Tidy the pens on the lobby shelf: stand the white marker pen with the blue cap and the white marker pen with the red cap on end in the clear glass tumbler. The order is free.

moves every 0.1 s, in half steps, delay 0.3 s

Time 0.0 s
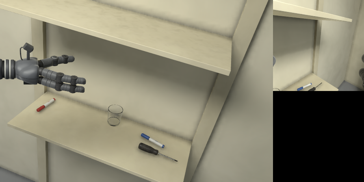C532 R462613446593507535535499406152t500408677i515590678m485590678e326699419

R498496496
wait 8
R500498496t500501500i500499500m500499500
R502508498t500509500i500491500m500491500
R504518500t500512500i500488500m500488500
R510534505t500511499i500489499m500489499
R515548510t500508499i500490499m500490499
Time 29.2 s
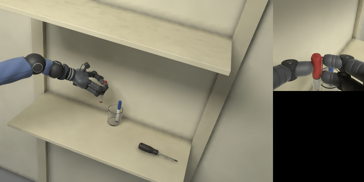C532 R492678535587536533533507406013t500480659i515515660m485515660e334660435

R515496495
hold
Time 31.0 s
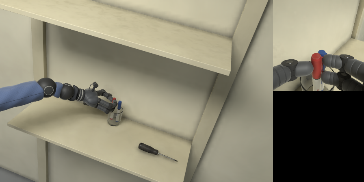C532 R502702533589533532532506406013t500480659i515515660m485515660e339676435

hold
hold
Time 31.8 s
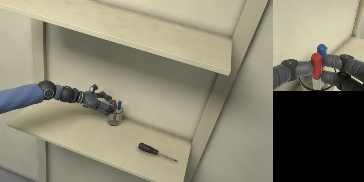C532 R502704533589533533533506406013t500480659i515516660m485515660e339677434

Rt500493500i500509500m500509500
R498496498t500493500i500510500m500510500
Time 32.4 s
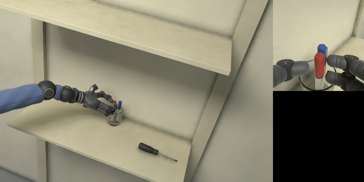C532 R502704533589533533533506406032t500471659i515526660m485526660e339677434

hold
R494492495
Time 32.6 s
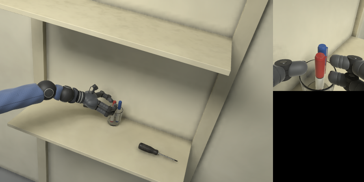C532 R502704533589533533533506406035t500470659i515528661m485528660e339677434

R487488493
R473480487
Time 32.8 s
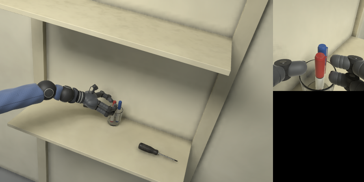C532 R502704533589533533533506406036t500470659i515528661m485528660e339677434

R458470482
R440458474500500504500t500494500i500507501m500507501
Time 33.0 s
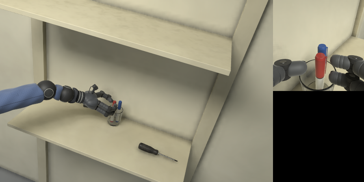C532 R501704533589533533533506406036t500470659i515528661m485529660e338677434

R427448471497500510500t500491507i500516514m500515514
R423442468495502512500t500485516i500516516m500515516e447428483
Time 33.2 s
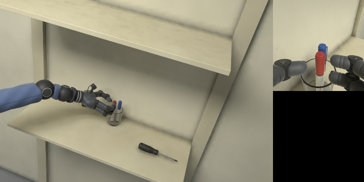C532 R496701531589533533533506406036t500470659i515528661m485529660e334676432

R425442468495502514500t500490514m500510512e453428483
R434448473495502512500e463440484
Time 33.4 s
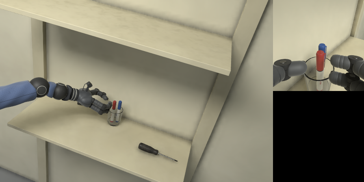C532 R491697529588535533533506406043t500467659i515532662m485532662e328671429

R448458479495500510500t500497503e471454485
R461470484t500499500e481468490
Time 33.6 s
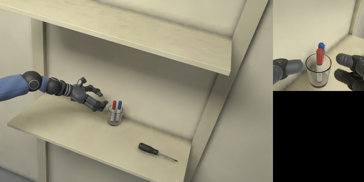C532 R482692526586539532533506406065t500457671i515545675m485544674e321663427

R473478487t500499499
R485486490500502502500
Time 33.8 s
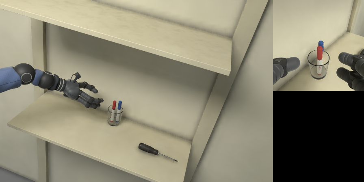C532 R474686523584544531532506406069t500454676i515546677m485546677e318658425

hold
hold
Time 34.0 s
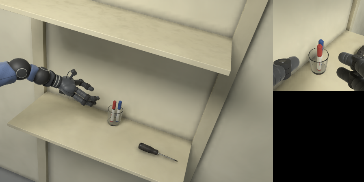C532 R471684522584545531532505406070t500453675i515546677m485546677e315656423

hold
hold
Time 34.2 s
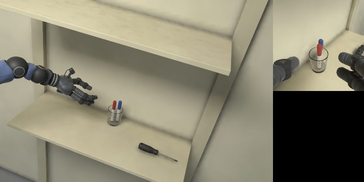C532 R471684522584545531532506405070t500453675i515546677m485546677e315655423

hold
hold
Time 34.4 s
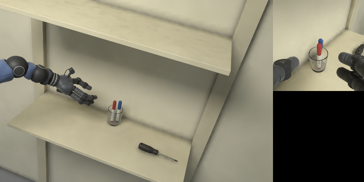C532 R471684522584545531532505405070t500453675i515546677m485546677e315655423

R498496498
hold
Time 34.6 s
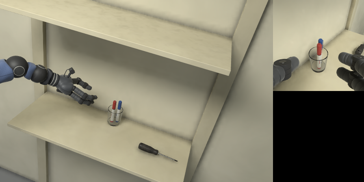C532 R471684522584545531532505405070t500453675i515546677m485546677e315655423

hold
hold
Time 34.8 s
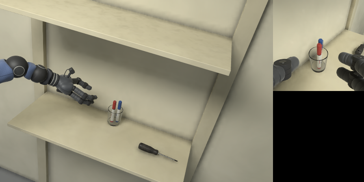C532 R471684522584545531532505405070t500453675i515546677m485546677e315655423

hold
hold
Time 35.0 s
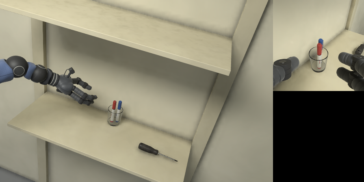C532 R470684522584545531532505405070t500453675i515546677m485546677e315655423

hold
hold
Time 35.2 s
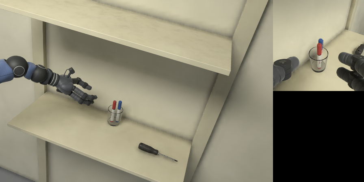C532 R471684522584545531532505405070t500453675i515546677m485546677e315655423

hold
hold
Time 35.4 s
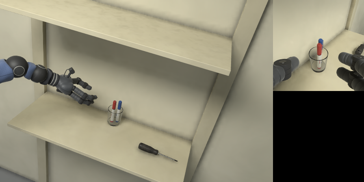C532 R471684522584545531532505405070t500453675i515546677m485546677e315655423

hold
hold
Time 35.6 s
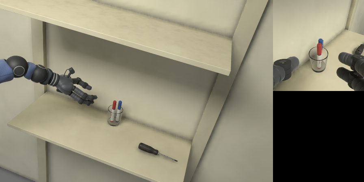C532 R471684522584545531532505405070t500453675i515546677m485546677e315655423

done
